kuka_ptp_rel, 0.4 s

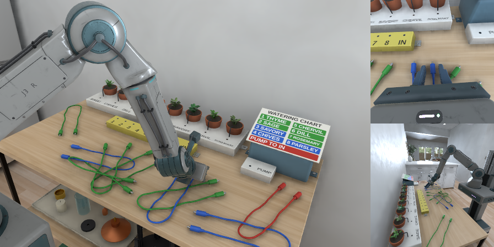R joints 34 49 -5 113 120 38 25, 585 -268 19, 73 6 -68, 8 -100 0, 32. Torso joints 428. Base. Camera -76 -588 625, 75 42 -51, 51 -86 4

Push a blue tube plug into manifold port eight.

PTP_REL {A1 -0.04, A2 0.54, A3 -0.04, A4 -0.31, A5 0.28, A6 0.15, A7 -0.30}
